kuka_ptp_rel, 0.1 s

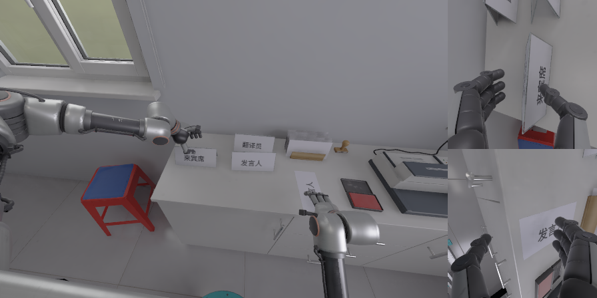R joints -12 1 -5 133 -3 -87 5, 455 -300 12, 56 0 -83, 83 0 56, 109, tips 0 -65 145, 23 63 147, 0 62 147, -23 62 147. L joints 99 45 -123 107 70 -37 71, 667 211 118, 38 -31 -87, -92 -2 -39, 59, tips 0 39 145, 23 -39 147, 0 -38 147, -23 -38 147. Torso joints 643. Base. Camera 130 10 645, 70 8 -71, 12 -99 0

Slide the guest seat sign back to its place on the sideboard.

R: PTP_REL {A1 -0.09, A2 -0.05, A3 -0.06, A4 -0.30, A5 -0.11, A6 0.39, A7 0.02}
R: GRIP(109.6)
L: PTP_REL {A1 0.00, A2 0.05, A3 -0.01, A4 0.01, A5 0.01, A6 0.04, A7 -0.05}
L: GRIP(60.0)
